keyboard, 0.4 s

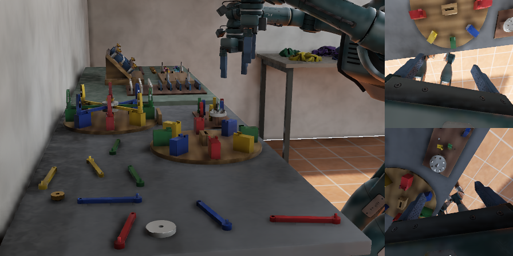R 146 233 1721, -1 100 0, 65 0 76, 109. L 168 151 1457, 0 100 0, 21 0 98, 105. Base. Camera 427, 0 24 97, 100 0 0

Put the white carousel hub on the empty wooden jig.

R> a38 f24 w1 x37 L> a14 s54 q11 x58
